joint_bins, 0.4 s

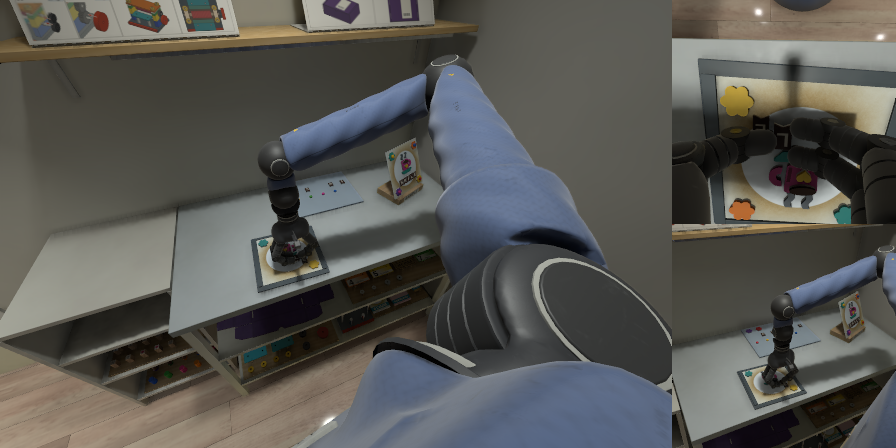R joints 101 54 -116 124 -73 -4 90, 602 -308 836, -1 0 -100, 37 93 -1, 11, tips 0 -18 159, 15 15 160, -15 15 161. Torso joints 672. Camera 118 -62 1493, 54 -48 -69, -66 -75 0

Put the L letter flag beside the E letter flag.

125 127 128 126 130 126 127 12 128 128 128 128 128 128 128 128 128 128
